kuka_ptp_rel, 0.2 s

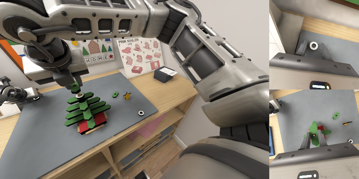R joints 113 16 -88 107 -96 92 91, 432 5 225, 50 0 -87, 0 -100 0, 25. L joints 76 24 -77 41 -121 42 25, 749 265 29, 71 0 -71, 0 -100 0, 44. Torso joints 370. Base. Head -31 39. Camera 113 -44 404, 66 -40 -63, -52 -86 0

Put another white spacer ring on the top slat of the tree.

R: PTP_REL {A1 -0.63, A2 0.05, A3 -0.52, A4 0.55, A5 -0.75, A6 -0.44, A7 0.53}
R: GRIP(0.0)
L: PTP_REL {A1 -0.02, A2 -0.04, A3 0.00, A4 -0.08, A5 0.00, A6 -0.04, A7 -0.03}
L: GRIP(3.6)
